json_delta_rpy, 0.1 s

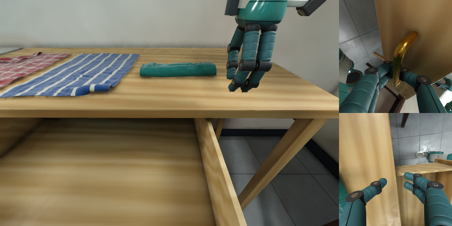R 448 -132 860, 0 1 -100, -100 6 0, 36, tips 0 -27 145, 12 26 147, -12 26 147. L 152 195 671, 72 -50 -49, 56 0 83, 0, tips 0 4 144, 12 3 144, -12 0 146. Base. Head 0 38. Camera 190 0 973, 79 0 -62, 0 -100 0

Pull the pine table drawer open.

{"right": {"grip": 0.22, "thumb": {"thumb_x": 0.0, "thumb_y": 4.0, "thumb_z": -1.0}, "index": {"index_x": 0.0, "index_y": -2.1, "index_z": -1.0}, "middle": {"middle_x": 0.0, "middle_y": -3.1, "middle_z": -1.0}}, "left": {"position": {"x": 0.9, "y": 0.0, "z": 0.0}, "thumb": {"thumb_x": 0.0, "thumb_y": 14.1, "thumb_z": 7.0}, "index": {"index_x": 0.0, "index_y": -9.0, "index_z": 6.0}, "middle": {"middle_x": 0.0, "middle_y": -11.0, "middle_z": 6.0}}}
